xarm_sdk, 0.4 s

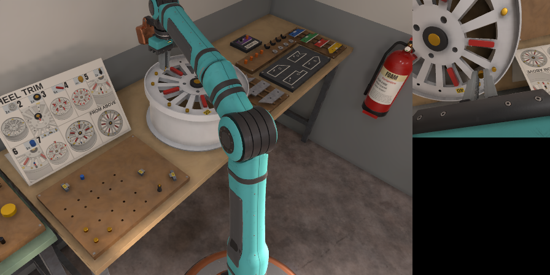R 737 -201 242, 0 0 -100, -10 99 0, 11. Base. Camera -105 459 919, 48 -53 -70, -69 -72 8
arm.set_servo_cartesian([737.1, -201.1, 241.6, 179.9, 0.2, -174.1])
arm.set_gripper_position(83)
base.move(0.0, 0.0, 0.0)

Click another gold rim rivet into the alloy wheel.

arm.set_servo_cartesian([806.8, -322.5, 235.3, 180.3, 0.1, -174.1])
arm.set_gripper_position(0)
base.move(0.2, 0.0, 0.0)
